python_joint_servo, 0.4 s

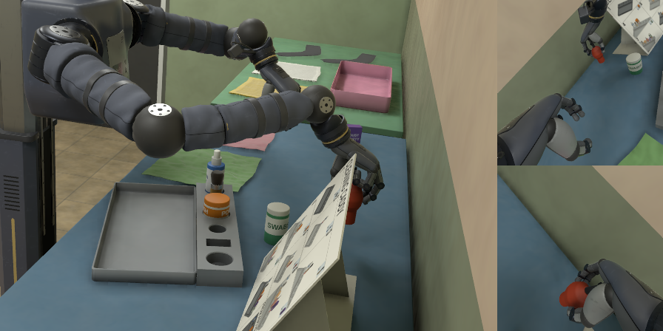R joints 76 39 -70 78 62 -63 25, 691 -216 122, 0 0 -100, 97 24 0, 43, tips 15 14 124, 24 72 125, 6 73 125, -10 41 59, -21 40 54. L joints 76 35 -68 118 56 -84 52, 506 54 171, 0 0 -100, -91 42 0, 41, tips 15 -18 124, 23 -75 125, 7 -75 126, -10 -40 66, -21 -39 60. Torso joints 659. Base. Camera 594 -1490 669, -9 92 -37, 99 13 9
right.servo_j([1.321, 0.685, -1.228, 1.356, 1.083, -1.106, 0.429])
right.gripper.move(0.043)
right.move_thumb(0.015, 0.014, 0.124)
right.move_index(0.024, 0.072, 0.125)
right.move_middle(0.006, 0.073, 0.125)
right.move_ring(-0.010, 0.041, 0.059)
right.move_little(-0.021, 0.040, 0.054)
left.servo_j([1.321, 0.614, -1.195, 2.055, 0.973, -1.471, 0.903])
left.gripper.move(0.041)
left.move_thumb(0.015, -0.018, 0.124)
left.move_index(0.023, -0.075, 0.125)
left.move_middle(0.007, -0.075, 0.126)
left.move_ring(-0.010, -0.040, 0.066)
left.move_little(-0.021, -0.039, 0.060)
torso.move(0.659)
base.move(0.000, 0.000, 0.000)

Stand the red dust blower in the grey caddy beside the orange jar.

right.servo_j([1.350, 0.904, -1.177, 1.667, 1.235, -1.189, 0.361])
right.gripper.move(0.029)
right.move_thumb(0.015, 0.026, 0.123)
right.move_index(0.023, 0.067, 0.124)
right.move_middle(0.006, 0.067, 0.124)
right.move_ring(-0.010, 0.041, 0.057)
right.move_little(-0.021, 0.041, 0.051)
left.servo_j([1.321, 0.614, -1.195, 2.055, 0.972, -1.470, 0.903])
left.move_thumb(0.015, -0.019, 0.124)
left.move_ring(-0.010, -0.041, 0.066)
